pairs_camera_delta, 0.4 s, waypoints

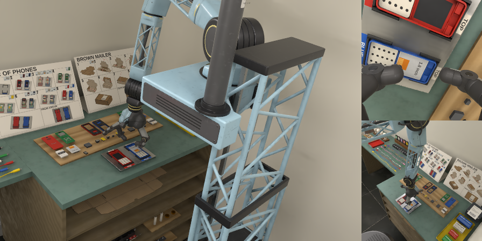R -230 100 1755, -16 85 50, -88 -36 32, 47, tips 0 -37 158, 30 124 157, 0 34 161, -30 124 157. Camera 1022, 13 -86 -49

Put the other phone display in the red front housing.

position x=-68 y=-15 z=-26 rotation rx=+5.8 ry=-40.1 rz=-23.1 grip=+1 thumb thumb_x=+0 thumb_y=+0 thumb_z=+0 index index_x=+0 index_y=+0 index_z=+0 middle middle_x=+0 middle_y=+0 middle_z=+0 ring ring_x=+0 ring_y=-1 ring_z=+1
